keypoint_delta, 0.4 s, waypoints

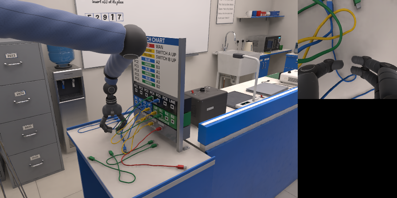R -221 620 1168, 0 100 0, -99 0 -12, 18, tips 0 -21 158, 15 20 160, -15 19 160. Base. Camera 1464, -1 34 94, 100 2 0

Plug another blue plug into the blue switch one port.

R528513516505500502496500499t500500500i500501500m500500500 B500500500
